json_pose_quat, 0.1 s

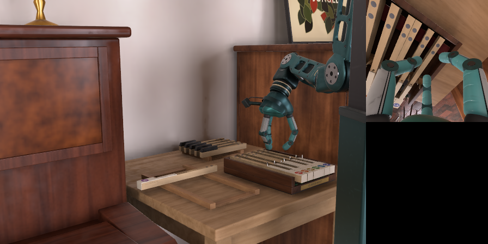R 366 114 81, 8 2 -100, 57 -82 3, 43, tips 0 -20 152, 30 17 152, -30 17 153. Base. Camera -845 481 371, 98 -7 -17, -8 -100 -2
{"arm": {"position": [0.366, 0.114, 0.081], "rotation": [0.001, 0.954, 0.297, 0.043], "gripper": 0.043, "thumb": [0.000, -0.020, 0.152], "index": [0.030, 0.017, 0.152], "middle": [-0.030, 0.017, 0.153]}, "base": [0.000, 0.000, 0.000]}

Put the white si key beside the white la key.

{"arm": {"position": [0.363, 0.128, 0.091], "rotation": [0.007, 0.908, 0.405, 0.106], "index": [0.030, 0.018, 0.153], "middle": [-0.030, 0.018, 0.153]}}
